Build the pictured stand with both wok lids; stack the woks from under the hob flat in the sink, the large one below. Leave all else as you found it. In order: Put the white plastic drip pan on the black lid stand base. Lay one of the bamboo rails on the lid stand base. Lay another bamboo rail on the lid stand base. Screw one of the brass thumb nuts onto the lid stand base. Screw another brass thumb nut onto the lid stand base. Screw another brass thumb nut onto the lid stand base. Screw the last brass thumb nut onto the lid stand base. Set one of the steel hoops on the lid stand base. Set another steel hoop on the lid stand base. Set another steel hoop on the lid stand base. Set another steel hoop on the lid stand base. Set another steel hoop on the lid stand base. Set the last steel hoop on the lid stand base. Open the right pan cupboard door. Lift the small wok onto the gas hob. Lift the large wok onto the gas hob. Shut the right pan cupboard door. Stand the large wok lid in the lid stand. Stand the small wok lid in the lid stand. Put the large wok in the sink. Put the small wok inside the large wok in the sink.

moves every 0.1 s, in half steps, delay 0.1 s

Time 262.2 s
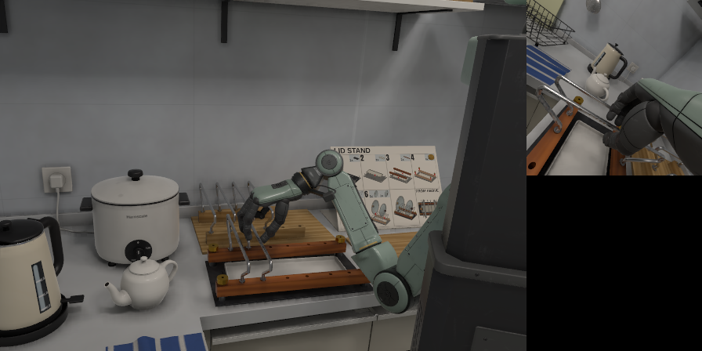C518 R502622506470595494406469485024t519535648i531577650m508578650r487548579e587634469

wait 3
R502488500
R506464500
R496450500
R478450498
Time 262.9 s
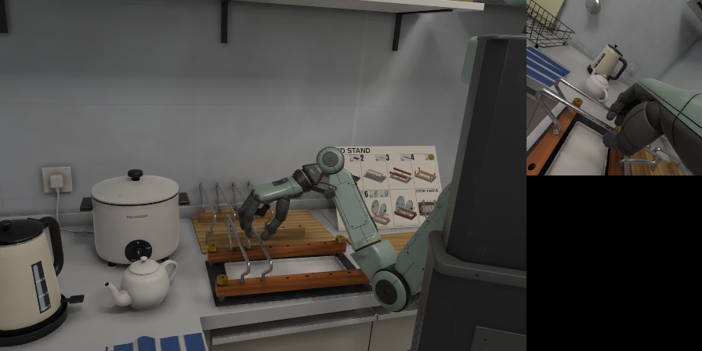C518 R503618506470595494406469485024t519535648i531577650m508578650r487548579e585633471

R470468496
R478496496
R490516498
R498524500
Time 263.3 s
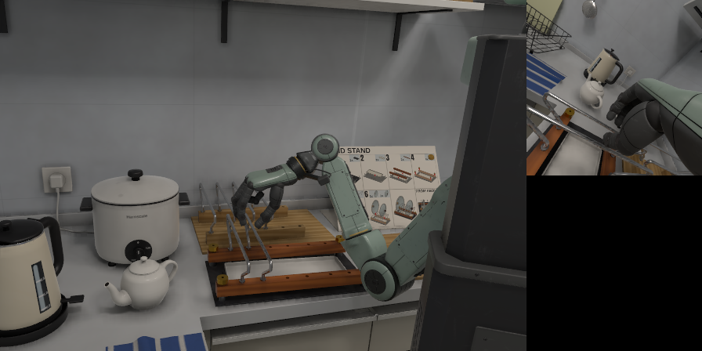C518 R498612506470595494406470485024t519535648i531577650m508578650r487548579e580630475

R500524500
R500524500
R500522500
R498518500t500496501
